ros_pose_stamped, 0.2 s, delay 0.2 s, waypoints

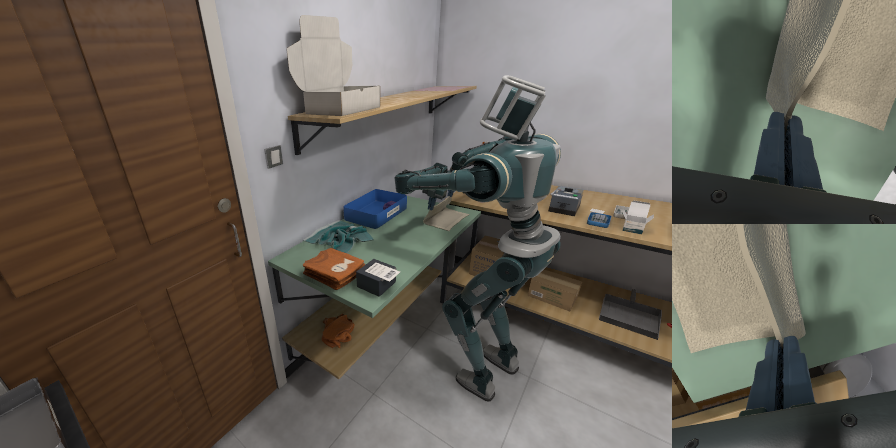R 442 -180 108, 16 2 -99, 97 18 16, 2. L 414 30 101, 15 4 -99, -97 -18 -16, 3. Base. Camera -563 1365 806, 73 -53 -43, -61 -79 -7
right_pose: {position: {x: 0.4420, y: -0.1801, z: 0.1084}, orientation: {x: 0.637, y: 0.767, z: 0.059, w: 0.053}}
right_gripper: {position: 0.0025}
left_pose: {position: {x: 0.4142, y: 0.0297, z: 0.1015}, orientation: {x: -0.766, y: 0.638, z: -0.044, w: 0.065}}
left_gripper: {position: 0.0026}
base: {forward: 0.0000, left: 0.0000, turn_left: 0.000}

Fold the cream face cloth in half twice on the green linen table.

right_pose: {position: {x: 0.4051, y: -0.1833, z: 0.1002}, orientation: {x: 0.634, y: 0.765, z: 0.084, w: 0.076}}
right_gripper: {position: 0.0003}
left_pose: {position: {x: 0.3796, y: 0.0262, z: 0.0938}, orientation: {x: -0.763, y: 0.636, z: -0.066, w: 0.093}}
left_gripper: {position: 0.0002}
base: {forward: 0.0000, left: 0.0001, turn_left: 0.000}
